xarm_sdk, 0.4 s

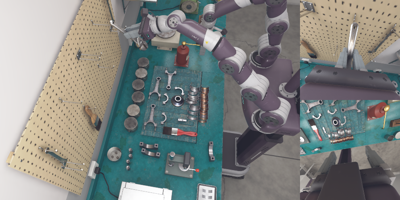R 395 -190 1362, 0 0 -100, 0 -100 0, 94. L 741 10 1612, 90 -1 -43, 0 -100 1, 21. Camera 494 720 2357, 11 -47 -88, -98 -17 -4
right.set_servo_cartesian([395.3, -189.7, 1361.5, -180.0, 0.2, 0.0])
right.set_gripper_position(850)
left.set_servo_cartesian([740.6, 9.7, 1612.4, 178.4, -64.4, 1.4])
left.set_gripper_position(188)

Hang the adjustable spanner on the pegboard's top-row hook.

right.set_servo_cartesian([394.3, -189.5, 1361.9, -180.0, 0.1, 0.0])
left.set_servo_cartesian([747.1, 10.0, 1603.5, 177.5, -66.6, 2.7])
left.set_gripper_position(0)
